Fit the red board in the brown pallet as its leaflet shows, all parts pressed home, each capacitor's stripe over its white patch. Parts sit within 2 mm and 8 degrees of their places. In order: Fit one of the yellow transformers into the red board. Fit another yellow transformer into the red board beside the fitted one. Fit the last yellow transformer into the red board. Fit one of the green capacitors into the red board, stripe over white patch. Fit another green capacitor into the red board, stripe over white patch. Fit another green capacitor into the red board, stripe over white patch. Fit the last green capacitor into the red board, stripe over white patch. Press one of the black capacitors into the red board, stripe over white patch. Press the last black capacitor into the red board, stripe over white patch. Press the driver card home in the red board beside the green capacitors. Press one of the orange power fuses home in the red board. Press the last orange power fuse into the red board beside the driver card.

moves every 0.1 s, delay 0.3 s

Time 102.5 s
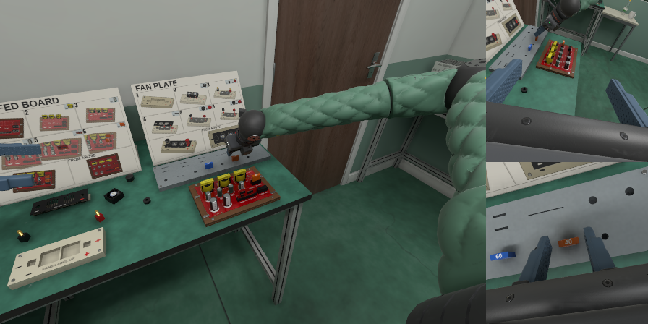C537 R496624430474579555590500543043e627542368 L405568337584527548550496414110e320606203

hold
hold
R500498499
hold
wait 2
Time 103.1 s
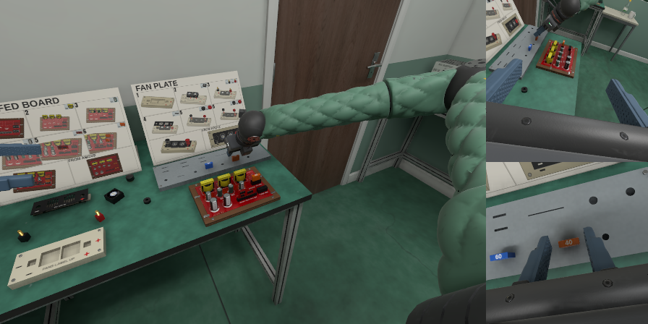C537 R495624430474579555590500543043e627542368 L405568337584527548550496414110e320606203

R500505499
R500512499
R500515499
R501513499
R501507499
hold
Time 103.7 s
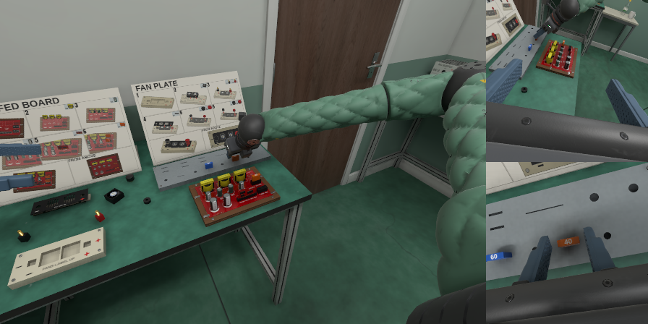C537 R495628430474579555590500543043e626543368 L405568337584527548550496414110e320606203

hold
R500498499500499500460
R500498499500499500460
R500498500500500500460
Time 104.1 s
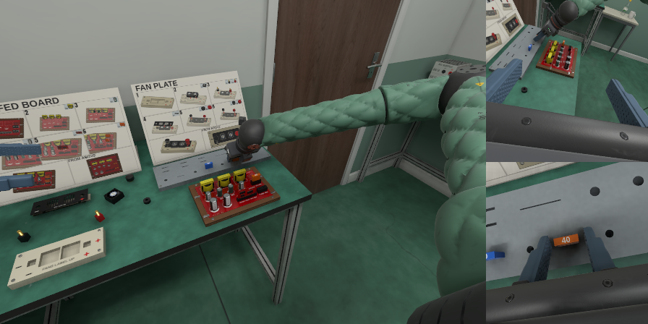C537 R495631430474579555590500543043e626545369 L405568337584527548550496414110e320606203

R500499500500500500490
R501498499500500500490
R501492499500500500490e496497502
R500485499e495493502
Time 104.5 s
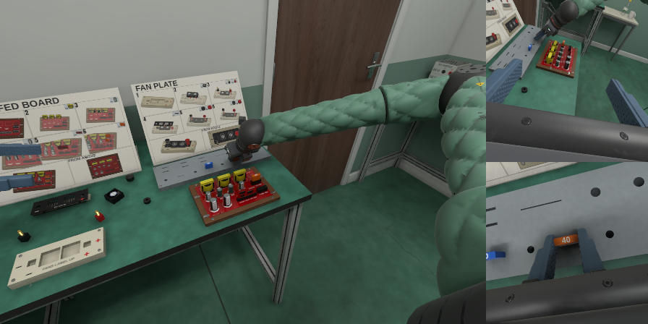C537 R495630430473579555590500544028e626545369 L405568337584527548550496414110e320606203

R501479498e499491500
R503475494e502492498
R510473481e511494492
R517474468e520496486
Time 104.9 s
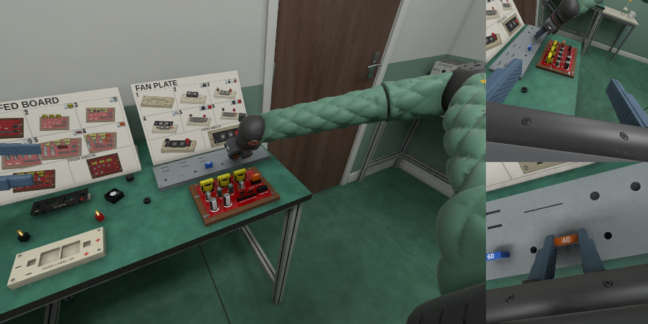C537 R495627430473579555590500544028e626544368 L405567337584527548550496414110e320606203

R523483458e526502482
R526492453e528506480
R527499452e528509479
R526501452e526509479
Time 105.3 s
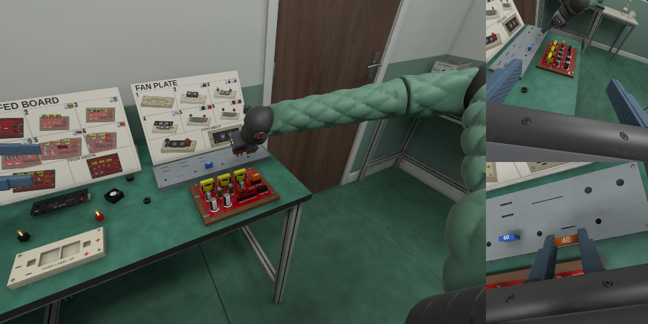C537 R500616420473579555590500544028e633541363 L405567337584527548550496414110e320606203

R526504451
R524507454
R517514468
R509518482
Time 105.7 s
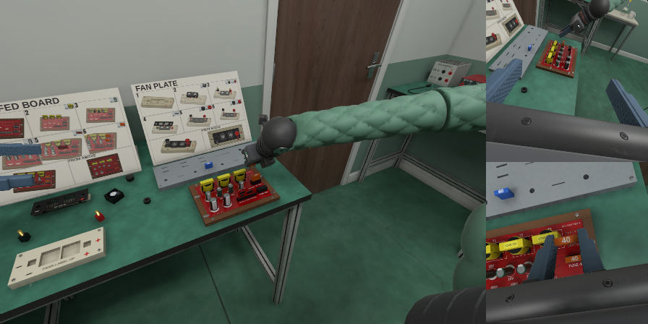C537 R511616400473579555590500544028e646544353 L405568337584527548550496414110e320606203

R503513493
hold
R500499499
hold
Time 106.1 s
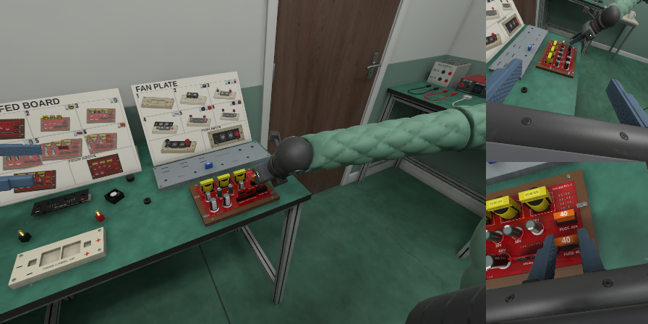C537 R517623389473579555590500544028e654550346 L404568338584527548550496414110e320606204

hold
hold
R500500499
R500502499
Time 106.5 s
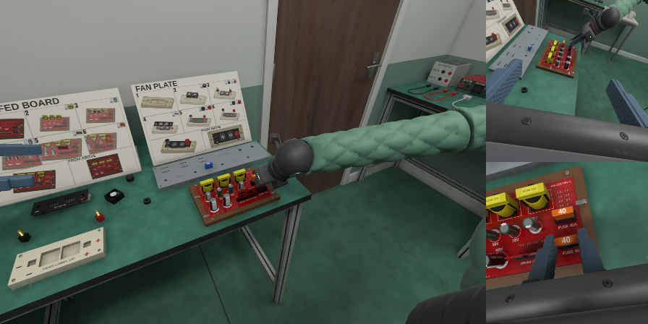C537 R517623389473579555590500544028e654550346 L405568337584527548550496414110e320606204

R500503499
R500503499
R500502499
R500501499
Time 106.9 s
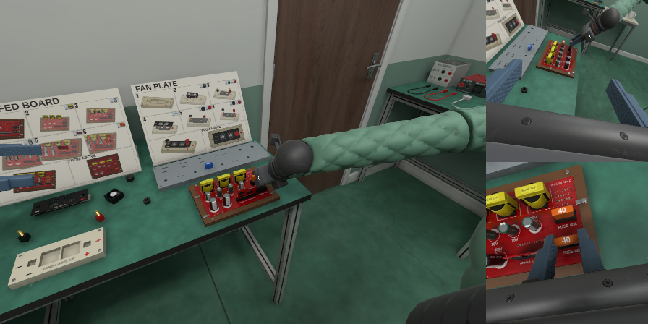C537 R517624389473579555590500544028e654551346 L405568337584527548550496414110e320606204

R500501499
hold
hold
R500503499e496496505
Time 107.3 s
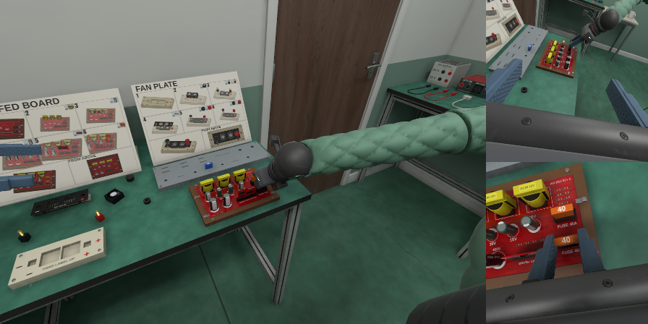C537 R517625389473579555590500544028e654551346 L404568338584527548550496414110e320606204

R500506499
R500508499500501500500
R500508499
R500510499499500500500
R500512499
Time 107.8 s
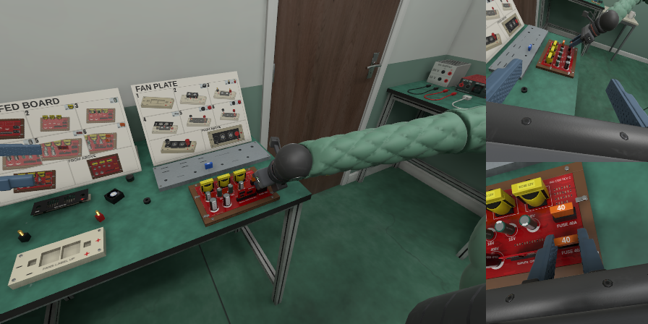C537 R517626389473579555590500544028e653550347 L404568338584527548550496414110e320606204

R500511499
hold
hold
R501502499
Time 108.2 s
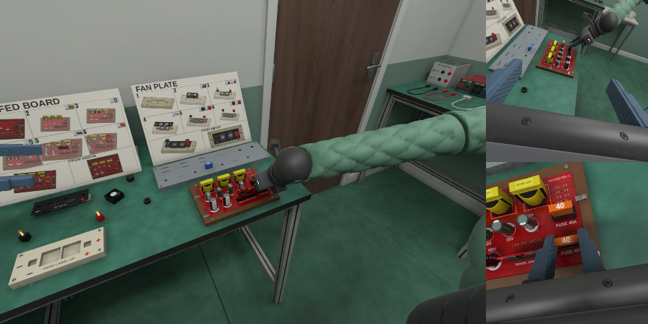C537 R517628389473578556590500544028e653551348 L404568338584527548550496414110e320606204

R501498499
R500496499
hold
R500496498
hold
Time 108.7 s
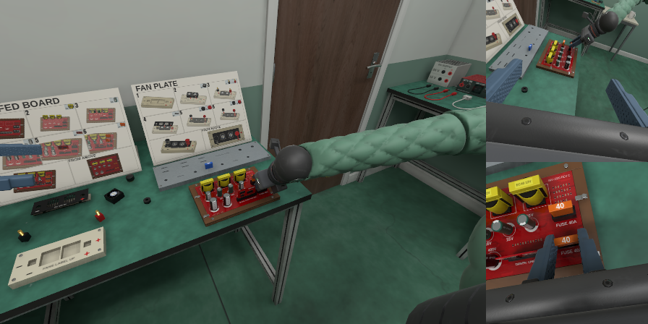C537 R517627389474579555590500544028e653551347 L404568338584527547550495414110e320606204

hold
R500497498
R500498498500500500510
R500498498500500500505
hold
R500499498
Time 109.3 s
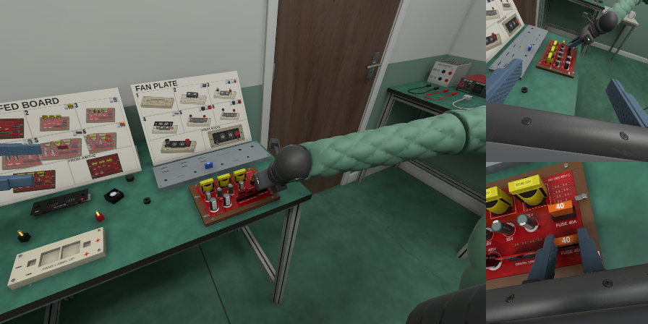C537 R517627388473579555590500544028e653551347 L405568337584527548550496414110e320606203

R500497499
R500488499
R501477499
R505466498e506491493
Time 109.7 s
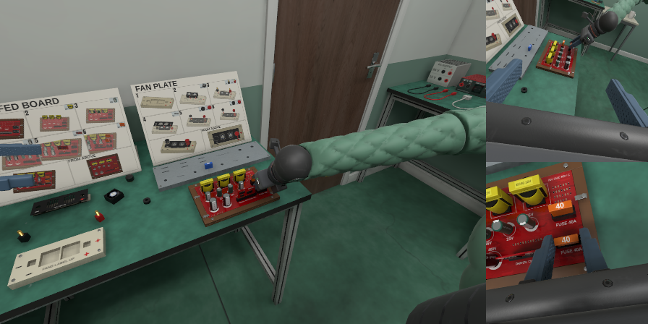C537 R517627388473579555590500544033e653551347 L405568337584527548550496414110e320606204

R510458498
R519458497
R529462495500500500540
R537468495500500500540
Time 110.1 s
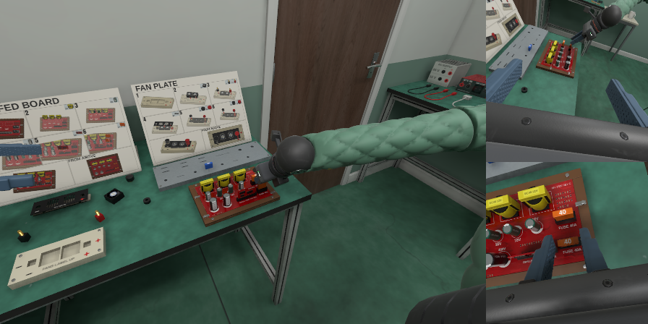C537 R518619388473579555590500544033e656549344 L405568337584527548550496414110e320606204

R539474495501500500540
R533481495500500500540
R523487496500500500519
R512492498
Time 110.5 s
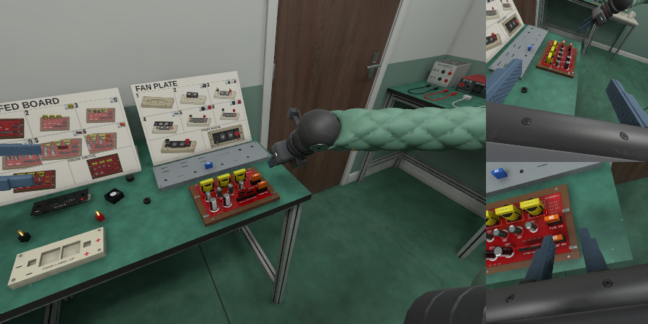C537 R529603387473579555590500544039e667553330 L405568337584527548550496414110e320606204

hold
hold
hold
hold
